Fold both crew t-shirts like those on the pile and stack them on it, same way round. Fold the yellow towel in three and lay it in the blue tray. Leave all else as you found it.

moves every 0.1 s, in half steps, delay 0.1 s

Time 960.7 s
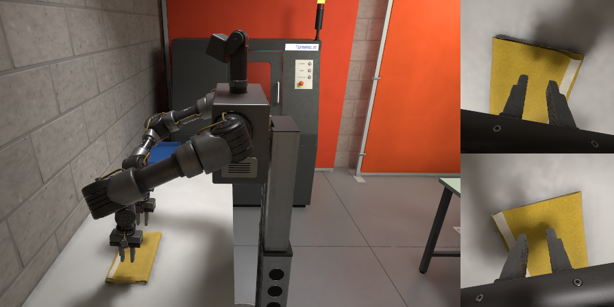C523 R404713542492600500600508499026e417614595 L405713484492600500400492500027e416612433

R544506496 L544504506
R534504496 L536504506500500502500
R520502498 L521504502
L508502500
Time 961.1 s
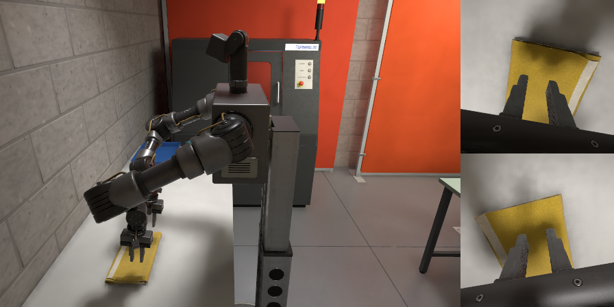C523 R411714541490600500600510499026e418616595 L413714485490599500401490500027e418614432

R502500500
hold
hold
R513516495499500506532 L511514506499500504532
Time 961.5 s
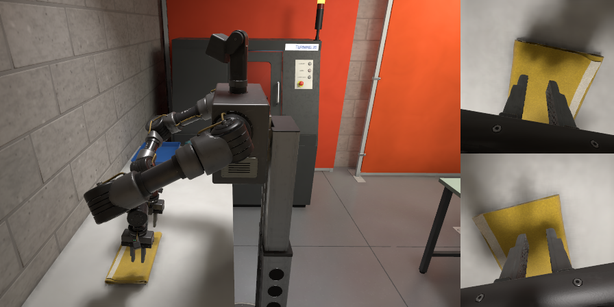C523 R412714541490600500600510499026e418616595 L413714485490600500400490500027e418615432

R525530491500500510500 L522530510500500510500
R531542490500500512500 L527542511500500512500
R521542492500500512500 L520544507500500512500
R511548496500498510500 L509546502500500510500
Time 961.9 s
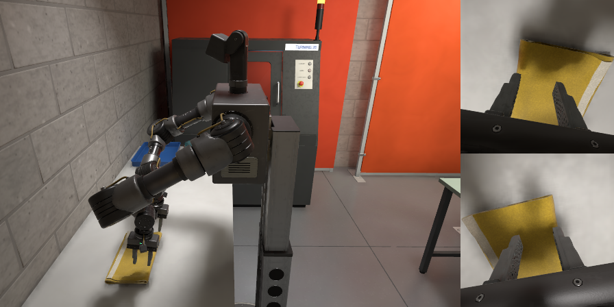C523 R416720540484599500599516499050e420620594 L416720487484599500401484500052e420619433

R504548499500498508500 L504548501
R500550500e512524490 L500550500501500504500e512526510
R500548500 L500548502
R500532500 L500532500
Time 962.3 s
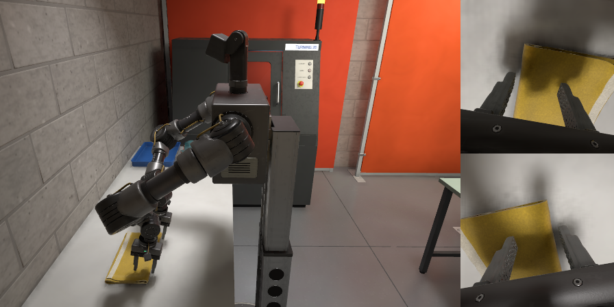C523 R417729540480598500598520500058e423627593 L417729487480598500402480500059e423625435

hold
hold
hold
hold
R500502500502500498500 L500502500500500498500
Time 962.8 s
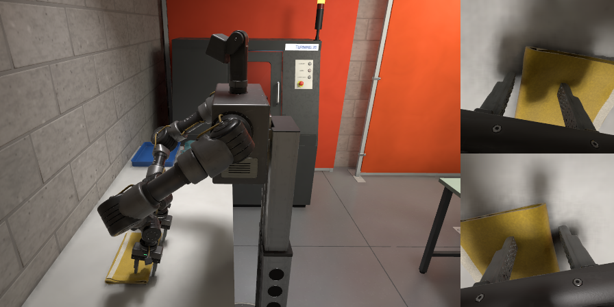C523 R417732540480598500598520500058e424628592 L417732487480598500402480500059e424627435

R498506500501502494500 L502504500499500494500
R500508500500502492500 L502508500499500492500
R500510502500502490500 L502510500500500490500
R500510502500500492500
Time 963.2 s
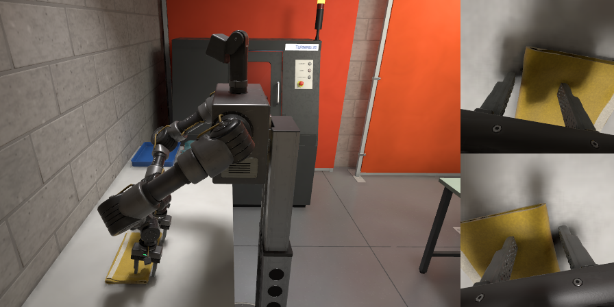C523 R417733540483599500599517499057e424628591 L417733487483599500401483500058e424627436

hold
L502506500500500498500
hold
hold
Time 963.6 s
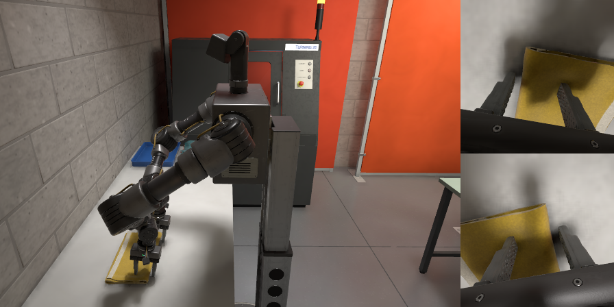C523 R417733540486599500599514500057e424628591 L417733487486599500401486500058e423627436

R500506502500500500487 L502506500500500500486
R496506501500500502500 L500506500500500502500
R494504501501500504500 L496506501499500504500
R490504502501500506500 L492504500499500504500
R488504502499500506500 L494504499499500504500
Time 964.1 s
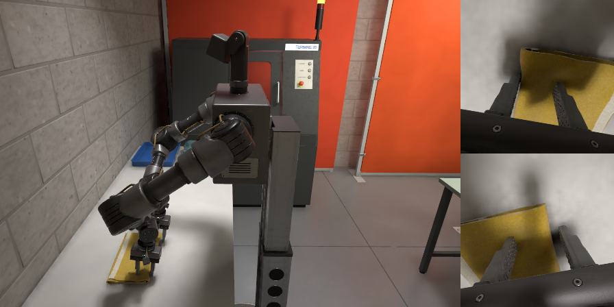C523 R417733540486599500599514500058e424628591 L417733487485599500401485501045e424627436

L494504499
hold
hold
hold
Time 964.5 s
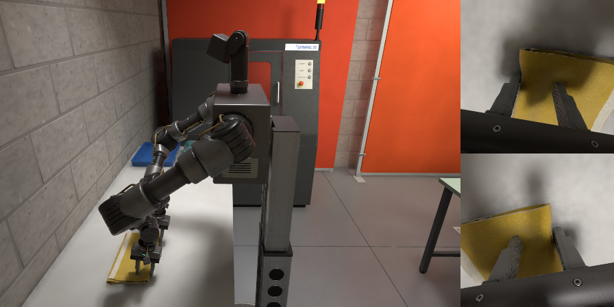C523 R415733540483599500599517500044e424628591 L417733487483599500401483501045e424627437

hold
hold
R498504500500500502490 L494504499500500502490
R494504501501500504500 L487504498501500504500
R490504502501500506500 L484504499501498508500
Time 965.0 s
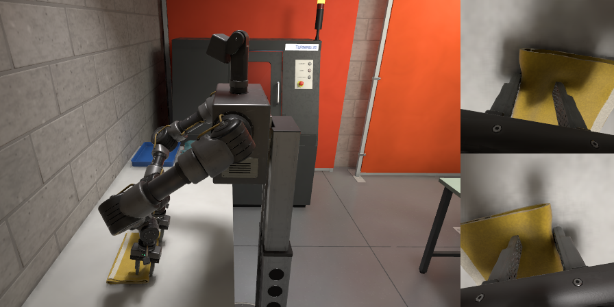C523 R415733540482598500598518500044e424628591 L417733487483599500401483501045e424627436

R490504500501500506497 L481504497502498510500
R492502500501502506500 L489502498501500506497
L491502498499500504500
R498504500
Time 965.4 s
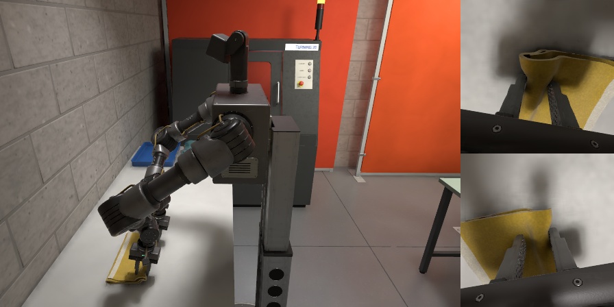C523 R414733540478598501598522500032e424629591 L414733487478598501402478500032e424627435

hold
L500504498
R498504500500500500491 L500504498500500500493
R496504501498500502500 L498504498500500502500
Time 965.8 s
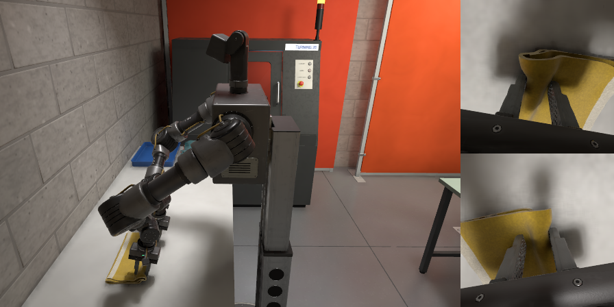C523 R414733540478598501598522499032e424629591 L414733487477597500403477500032e424627436

R494504501499500506500 L498504498501500506497
R494504501500498508500 L498506498500500508500
R492504501500498508500 L498506498500500508500
R494504501499500506500
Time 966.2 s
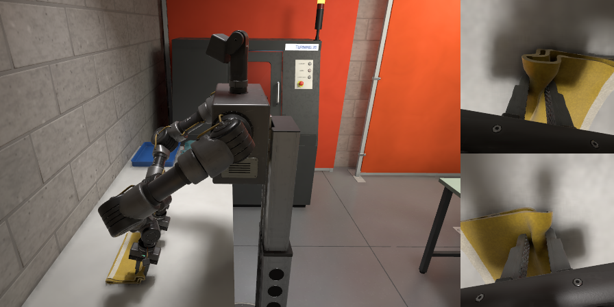C523 R413733540475597500597525500024e424629591 L413733487474597501403474500023e424628435

hold
hold
hold
hold
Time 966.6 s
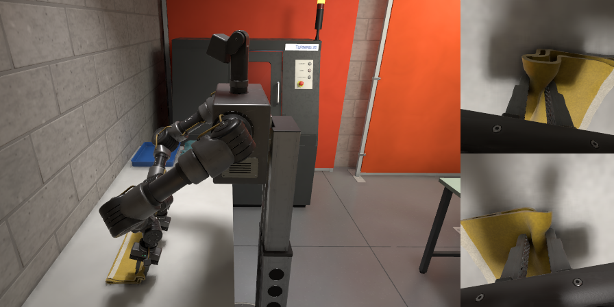C523 R413733540472596500596528500024e425629592 L413733487472596500404472501023e424628435

R494504501500500502493 L496506499500498502495
R492504501501500508500 L495504497499498506500
R490502502500500512500 L493504497500500510500
R492502501500500512500 L491504498498500513500
R493504503500500510500 L491504498500500510500
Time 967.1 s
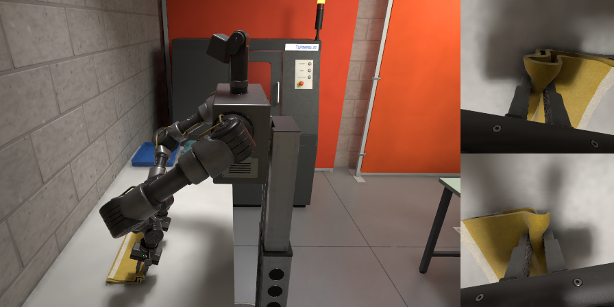C523 R412733539468595500595532500018e425630592 L413733487469595500405469500019e425629435

hold
R496504503
L493506497498500502500
hold
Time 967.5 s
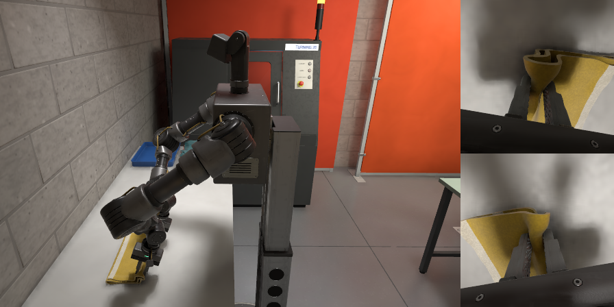C523 R412733540464593500593536500018e425630592 L413733487465594501406465500019e425629435

hold
R496504503502500500491 L493506497500500502491
R496504503502500500491 L493506497500500502491
R496504503500500500491 L491506498498500502491
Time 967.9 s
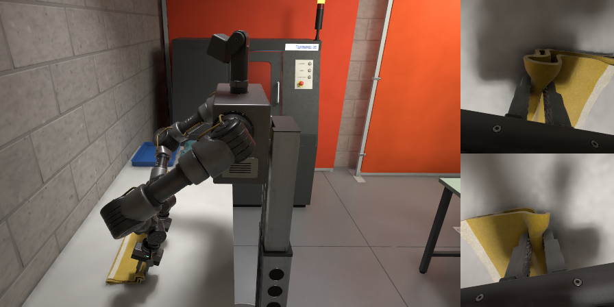C523 R412733540464593500593536500018e425630592 L413733487465594500406465500019e425629435

R496504503500502500493 L495504497498500500494
R498504502500502500494 L497504496498500500494
R498504502502500500494 L497506496500498500495
R498504502502500500494 L497506496500500500495
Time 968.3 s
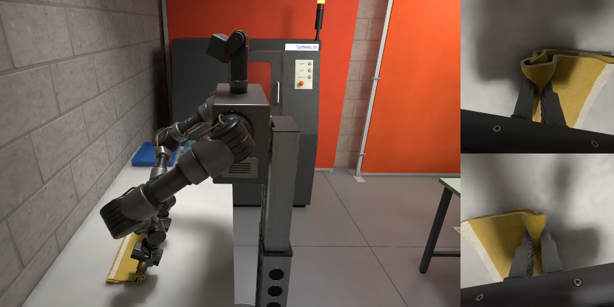C523 R411733540464593500593536499011e425630592 L412733487464593500407464500011e425629435

R498504502502500500495 L497506496500500498495
R498504502500500500495
R498506502500500498495
R498504502500500498495
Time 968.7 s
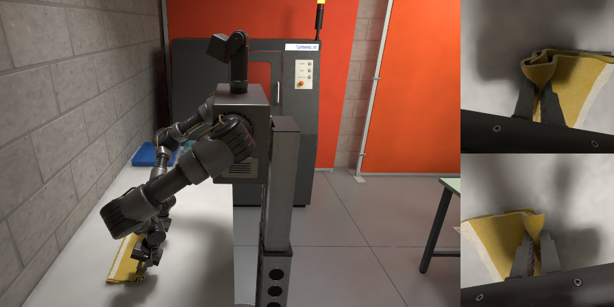C523 R411733540463593500593537500010e425630592 L412733487464593501407464500010e425629435

R498504502
hold
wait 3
R498498502502500498500 L497498494498500498500
R496488503501500494500 L495490495499500494500
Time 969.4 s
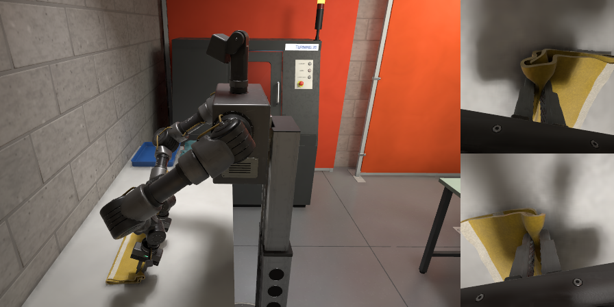C523 R411733540464593500593536500010e425630592 L412733487464593501407464500010e425629435

R496476503502500489500 L493480495498500490500
R494468503501500486500 L491470496497500486500
R494460503501500486500 L493462495497500486500
R494458503501502486500e480466502 L491458496497500486500
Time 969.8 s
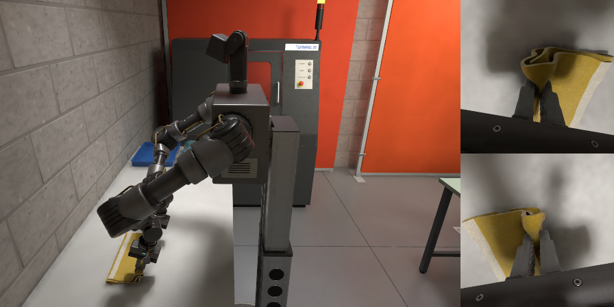C523 R411729540469595500595531500008e424628593 L411729487469595500405469500009e424627434

R492456501501502486500 L489456496499498484500
R490456502501500486500 L489456496499498484500e478460502
R488458502501500486500 L487458496499500486500
R488462502501500486500 L489462498497500486500
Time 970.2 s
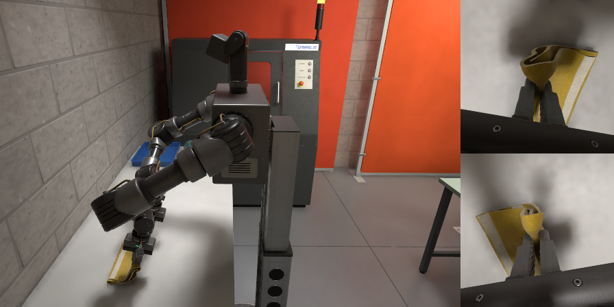C523 R409721540478598500598522500008e420621593 L410721487478598500402478500009e420621433

R490468502500500488500 L489468498498500488500
R492476501500500492500 L491476498499500492500
R496486503 L495486497499500494500
hold
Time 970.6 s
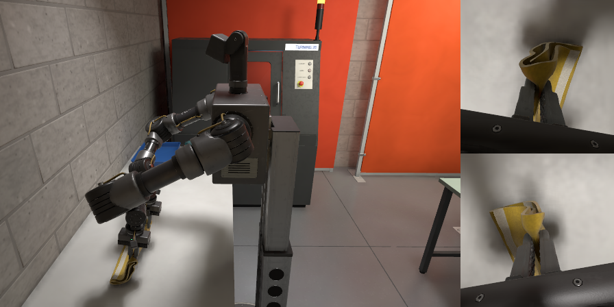C523 R407714540485599500599515500008e418617594 L408715487485599500401485500009e418615434

hold
hold
hold
R498486502502500498500 L500488498500500498500
R498472500501500496500 L498472498499500496500
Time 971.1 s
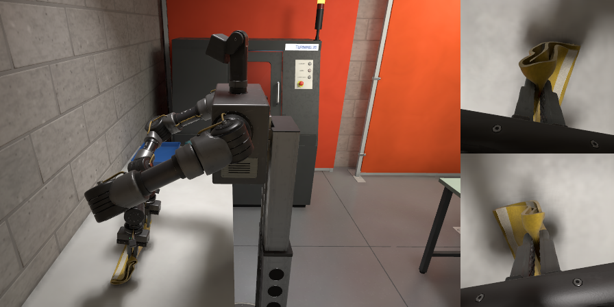C523 R407714540486599500599514500008e418616594 L407714487486599499401486500009e417615434

R496452501501502494500 L496452499499500494500
R498442500501502494500 L496440499500500492500
R498430500500500492500 L496430501500500492500
R500424498500500492500e477434498 L498426500500500490500e483444497
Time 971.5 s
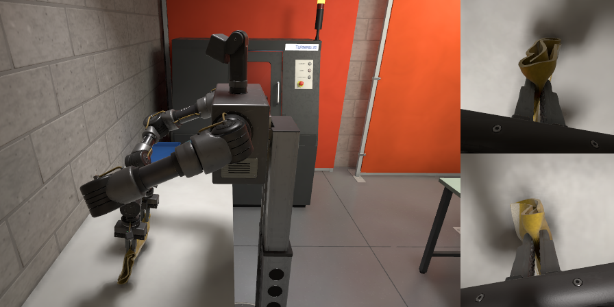C523 R407705540489599500599511499008e416612594 L407705487489599500401489500009e416610433

R500420500500500490500e474412493 L500422502500500490500e476424504
R502420500500500492500e474402491 L502420502500500490500e479416506
R504422499500500492500e481414495 L504420501e481410506
R506422499e487418496 L504422501499500494500e485418505
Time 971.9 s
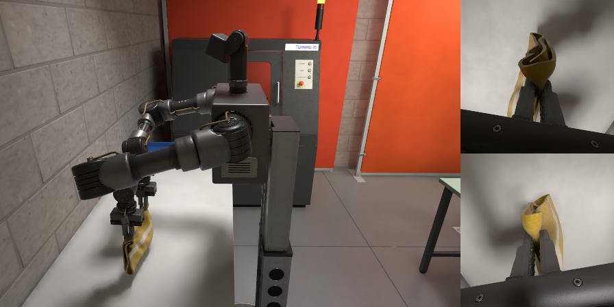C523 R407690540494600500600506499008e411597594 L407690487494600500400494500009e412597432

R506422501501500496500e489418498 L507422503499500494500e491426504
R509422502501500496500e494422501 L509422502e494428501
R511420502e496426503 L513420502499500494500e497420505
R514422499499500496500e500418502 L514422501e498420502
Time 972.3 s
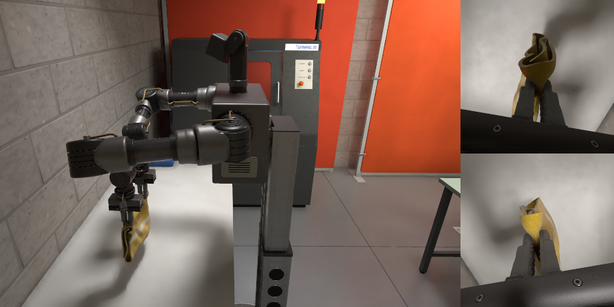C523 R408675540497600501600503499008e409582594 L408675488497600500400497500009e410582433

R514426501499500496500e502422502 L515426503501500494500e504430499
R514432501 L515432503e506434497
R513444502501500496500 L513444502e507436503
R511458502e506458501 L511458502499500496500e505448503
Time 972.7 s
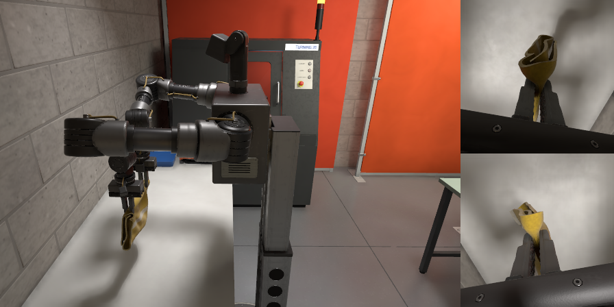C523 R411661540499600500600501499008e410568594 L410661488499600500400499500009e410568433

R506476501e504470497 L506476501
R502492502500500498500e502482502
R500498500e500496502
hold
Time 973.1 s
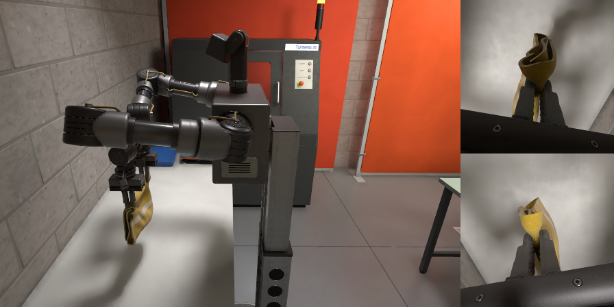C523 R412657540500600501600500499008e410562594 L411657488500600500400500500009e411561434

hold
hold
hold
hold
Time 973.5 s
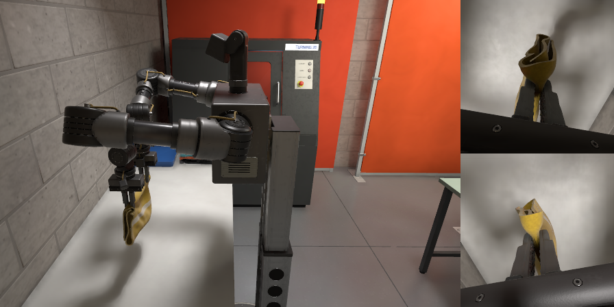C523 R412657540500600501600500499008e410562595 L411657488500600500400500500009e411561434

hold
hold
hold
hold
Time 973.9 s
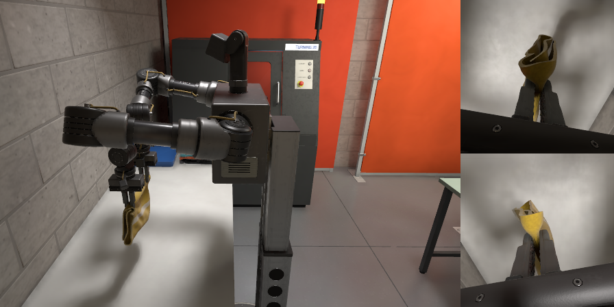C523 R412657540500600501600500499008e410562595 L411657488500600500400500500009e411561434

hold
hold
hold
hold
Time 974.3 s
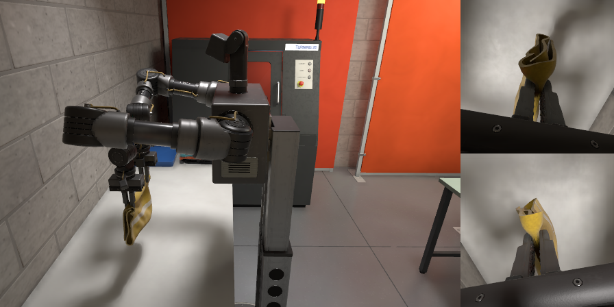C523 R412657540500600501600500499008e410562595 L411657488500600500400500500009e411561434

hold
hold
hold
hold
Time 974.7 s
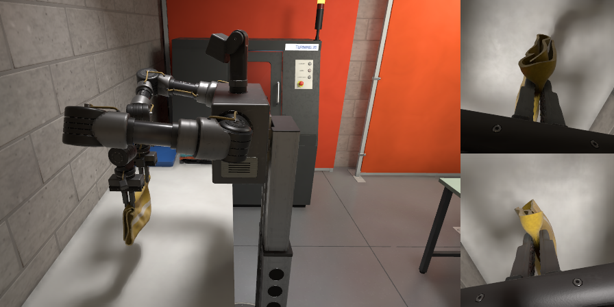C523 R412657540500600501600500499008e410562595 L411657488500600500400500500009e411561434

hold
hold
hold
hold
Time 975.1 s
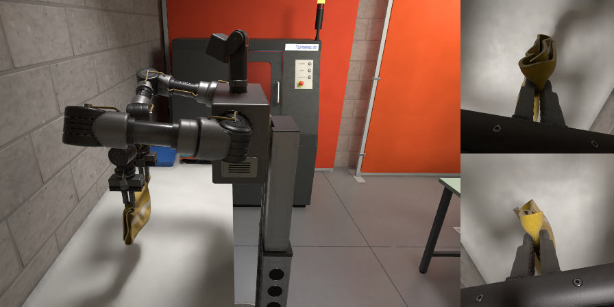C523 R412657540500600501600500499008e410562595 L411657488500600500400500500009e411561434

hold
B494500494
B481500480
B466501463
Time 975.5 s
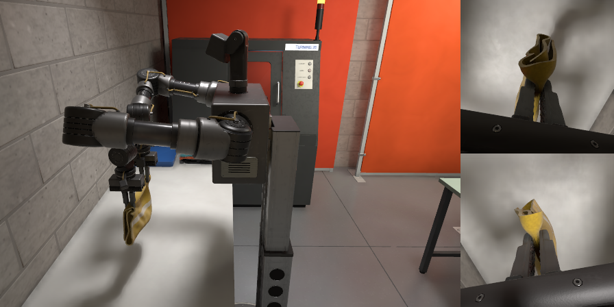C523 R413657541501600501600499498008e411562595 L412658489500600500400500501009e411561434

B453502449
R518494507 L518492507 B446503442
R518494507 B446503442
L510494500500502500500 B453502450
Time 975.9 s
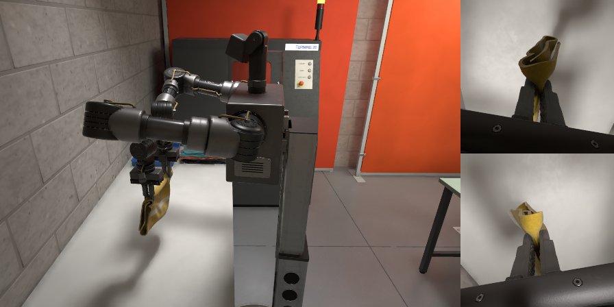C523 R437657556501600500599499484008e440562607 L429657504500600500401500515009e419561448

R495502495 B465501465
B481501482
L478510494 B495500492
R486504499 L485506497 B501500493
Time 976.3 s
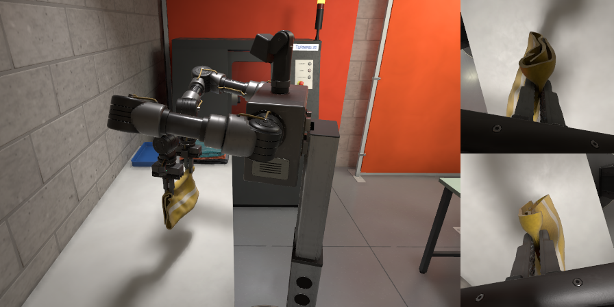C523 R455657562500600500597500475008e466562615 L442656512500600500403500524009e427561459

L496502501 B501500485
B500500476
B500500468
L507496503 B500500461
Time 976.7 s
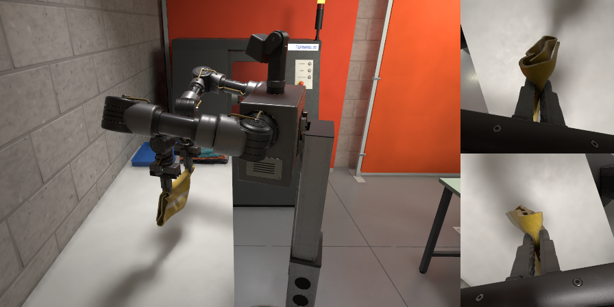C523 R456657567501600500595499470008e470562618 L440657517501600500404501529009e425562463

L498500502500502500500 B500500453
B500500447
R498502502 B500500441
B500500435
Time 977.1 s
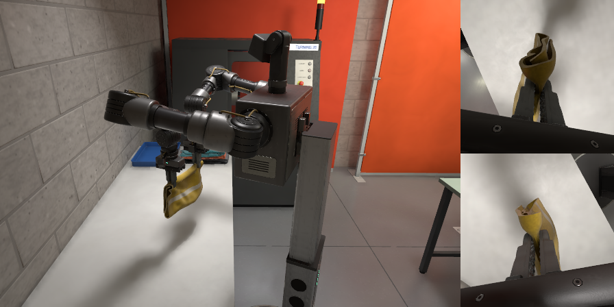C523 R464657580501600500590499457008e484562628 L442657533501600500410501543009e420561481

R507498503 B500500429
L506498501500502502500 B500500424
R502500502500502500500 L502500502 B500500422
B500500419
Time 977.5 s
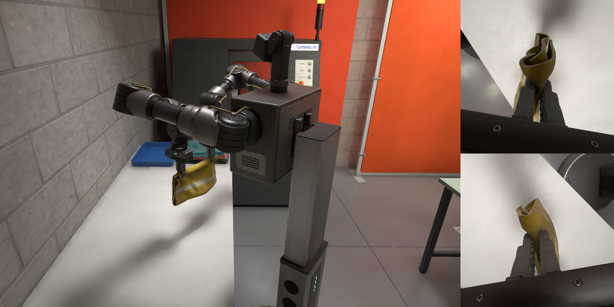C523 R481657597501600500579500439008e509562640 L450657556500600500420500561009e416561508

B500500416
B500500413
B500500413
B500500412
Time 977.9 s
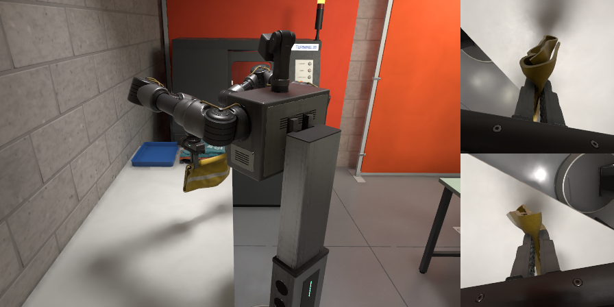C523 R503657612501600500562499421008e541562647 L463657580500600500438500578009e419562541

R502498500 B500500413
B500500414
B500500416
B500500419
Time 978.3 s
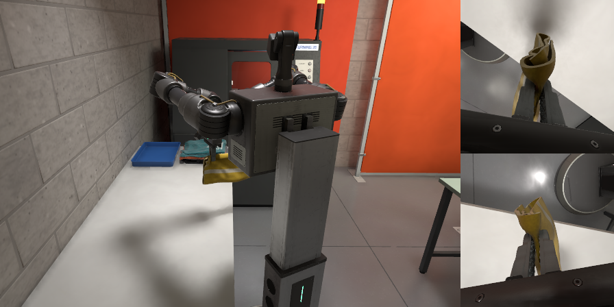C523 R530657622501600500540499408008e575562646 L483657600500600500459500591009e431562575

B500500421
B500500426
B500500431
B500500436
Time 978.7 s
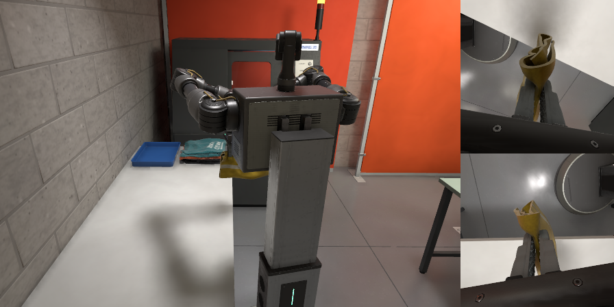C523 R555657624501600500519499402008e605562638 L504657614500600500480500598009e448562601

B500500442
B499500449
R498500498 B499500455
B500500462
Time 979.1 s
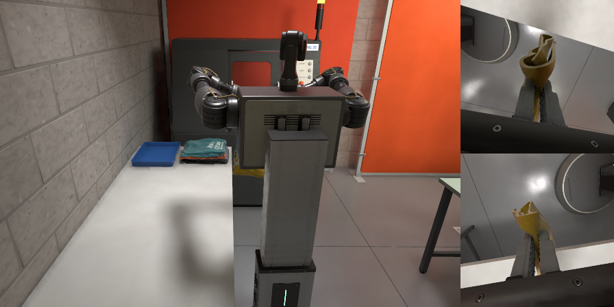C523 R573657622501600499503499400007e625562627 L521657621500600500497500600009e465562617

L498498498 B501500470
L496500499 B500500477
R496500503 B500500485
R496498501 L496500499 B500500493
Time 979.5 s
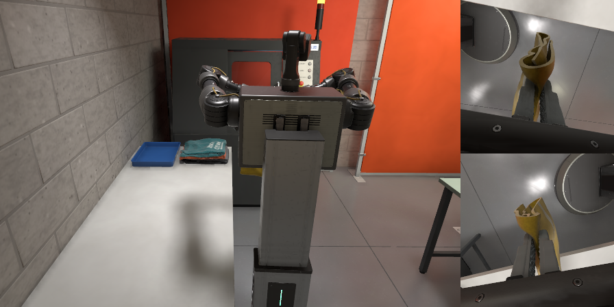C523 R582657620500600499494499400007e636562620 L530657623500600500505500600009e475561625

B503500498
B508500500
B515500501
R501502504500500500500 B522500501
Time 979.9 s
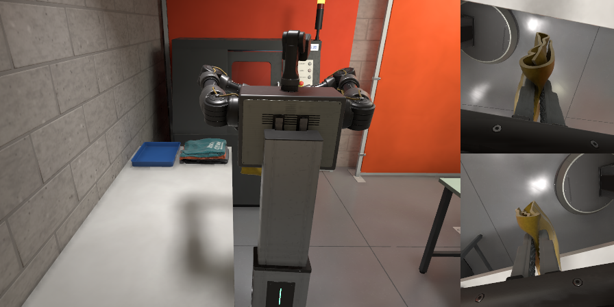C523 R582657621501600500494500400007e637562620 L530657624500600500506500600009e476561628

B530500500
R501502506 B536500500
B542500500
B548500501
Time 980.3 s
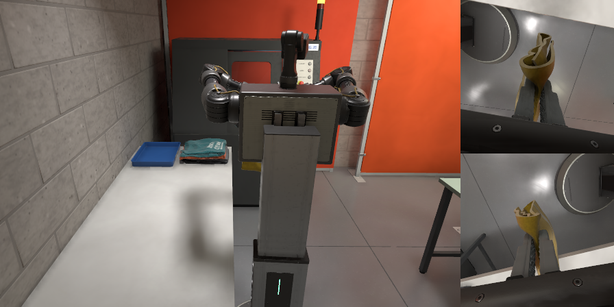C523 R583657635501600500494500400007e637562631 L531657638500600500506500600009e477561639

B553500500
B558500500
B562500500
B565500500
